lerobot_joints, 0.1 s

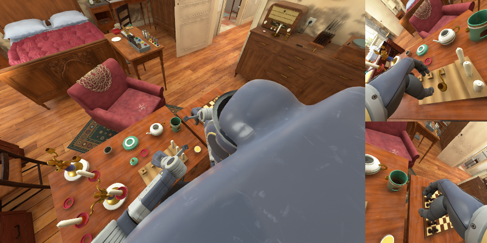R joints 13 -14 28 110 11 -61 -8, 330 -413 209, 0 0 -100, 85 -53 0, 38, tips 15 20 124, 24 74 125, 6 73 125, -10 40 66, -21 39 59. L joints -25 17 -62 81 -23 -92 94, 290 -105 159, 0 0 -100, -99 -15 0, 41, tips 15 -19 124, 24 -75 125, 7 -75 125, -10 -40 66, -21 -39 60. Torso joints 804. Base. Head -45 57. Camera 81 -51 871, 38 -38 -84, -71 -71 0
{"right_j1.pos": 12.8, "right_j2.pos": -13.9, "right_j3.pos": 27.8, "right_j4.pos": 110.1, "right_j5.pos": 11.2, "right_j6.pos": -61.0, "right_j7.pos": -7.7, "right_grip.pos": 40, "right_thumb_x.pos": 14.6, "right_thumb_y.pos": 20.3, "right_thumb_z.pos": 124.1, "right_index_x.pos": 23.8, "right_index_y.pos": 73.7, "right_index_z.pos": 125.1, "right_middle_x.pos": 6.1, "right_middle_y.pos": 73.4, "right_middle_z.pos": 125.0, "right_ring_x.pos": -9.6, "right_ring_y.pos": 39.9, "right_ring_z.pos": 66.1, "right_little_x.pos": -21.2, "right_little_y.pos": 39.4, "right_little_z.pos": 59.5, "left_j1.pos": -25.4, "left_j2.pos": 16.6, "left_j3.pos": -61.7, "left_j4.pos": 80.7, "left_j5.pos": -22.5, "left_j6.pos": -91.7, "left_j7.pos": 94.1, "left_grip.pos": 42, "left_thumb_x.pos": 15.0, "left_thumb_y.pos": -18.9, "left_thumb_z.pos": 124.4, "left_index_x.pos": 23.8, "left_index_y.pos": -74.6, "left_index_z.pos": 125.2, "left_middle_x.pos": 6.8, "left_middle_y.pos": -74.8, "left_middle_z.pos": 125.4, "left_ring_x.pos": -10.0, "left_ring_y.pos": -40.0, "left_ring_z.pos": 65.7, "left_little_x.pos": -21.0, "left_little_y.pos": -38.9, "left_little_z.pos": 59.7, "t1.pos": 803.5, "forward.pos": 0.0, "left.pos": 0.0, "turn_left.pos": 0.0, "pan.pos": -45.0, "tilt.pos": 57.3}

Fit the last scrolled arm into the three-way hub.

{"right_j1.pos": 14.3, "right_j2.pos": -15.4, "right_j3.pos": 32.2, "right_j4.pos": 109.7, "right_j5.pos": 17.8, "right_j6.pos": -60.8, "right_j7.pos": -15.9, "right_grip.pos": 40, "right_thumb_x.pos": 14.6, "right_thumb_y.pos": 19.9, "right_thumb_z.pos": 124.1, "right_index_x.pos": 23.1, "right_index_y.pos": 74.2, "right_index_z.pos": 125.1, "right_middle_x.pos": 6.0, "right_middle_y.pos": 73.9, "right_middle_z.pos": 124.8, "right_ring_x.pos": -9.7, "right_ring_y.pos": 39.9, "right_ring_z.pos": 66.1, "right_little_x.pos": -21.1, "right_little_y.pos": 39.5, "right_little_z.pos": 59.5, "left_j1.pos": -29.7, "left_j2.pos": 17.4, "left_j3.pos": -61.2, "left_j4.pos": 73.8, "left_j5.pos": -21.5, "left_j6.pos": -88.4, "left_j7.pos": 100.0, "left_grip.pos": 42, "left_thumb_x.pos": 15.1, "left_thumb_y.pos": -18.9, "left_thumb_z.pos": 124.4, "left_index_x.pos": 23.4, "left_index_y.pos": -74.5, "left_index_z.pos": 125.3, "left_middle_x.pos": 6.8, "left_middle_y.pos": -74.7, "left_middle_z.pos": 125.4, "left_ring_x.pos": -10.0, "left_ring_y.pos": -40.1, "left_ring_z.pos": 65.4, "left_little_x.pos": -20.7, "left_little_y.pos": -38.9, "left_little_z.pos": 59.7, "t1.pos": 803.6, "forward.pos": 0.0, "left.pos": 0.0, "turn_left.pos": 0.0, "pan.pos": -44.9, "tilt.pos": 57.3}
